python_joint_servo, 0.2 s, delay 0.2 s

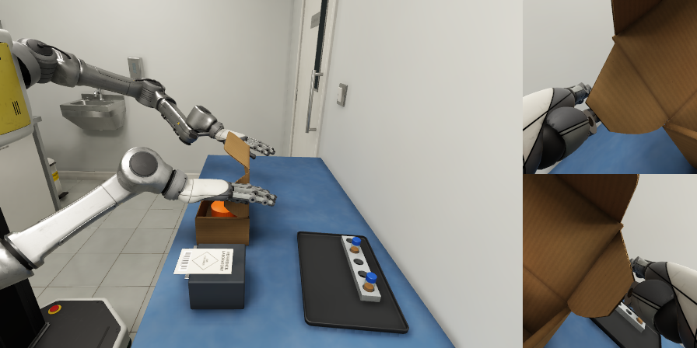R joints 29 32 -36 106 6 -61 45, 718 -166 117, 37 8 -93, 91 15 38, 40, tips 30 104 102, 29 155 104, 5 166 110, -19 157 105. L joints 51 56 -71 99 11 -34 73, 748 189 116, 35 -14 -93, -87 32 -37, 39, tips 31 -105 101, 29 -155 105, 4 -166 110, -19 -156 105. Torso joints 789. Base. Camera 750 -716 480, 6 91 -40, 100 -5 4
right.servo_j([0.514, 0.554, -0.628, 1.856, 0.103, -1.066, 0.792])
right.gripper.move(0.040)
right.move_thumb(0.030, 0.104, 0.102)
right.move_index(0.029, 0.155, 0.104)
right.move_middle(0.005, 0.166, 0.110)
right.move_ring(-0.019, 0.157, 0.105)
left.servo_j([0.897, 0.973, -1.242, 1.735, 0.192, -0.602, 1.279])
left.gripper.move(0.039)
left.move_thumb(0.031, -0.105, 0.101)
left.move_index(0.029, -0.155, 0.105)
left.move_middle(0.004, -0.166, 0.110)
left.move_ring(-0.019, -0.156, 0.105)
torso.move(0.789)
base.move(0.000, 0.000, 0.000)

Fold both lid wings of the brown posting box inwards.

right.servo_j([0.515, 0.437, -0.660, 1.860, -0.079, -1.226, 0.886])
right.move_thumb(0.030, 0.105, 0.100)
left.servo_j([0.878, 0.950, -1.226, 1.782, 0.149, -0.722, 1.319])
left.gripper.move(0.038)
left.move_thumb(0.030, -0.105, 0.099)
left.move_index(0.029, -0.155, 0.104)
left.move_ring(-0.019, -0.157, 0.105)
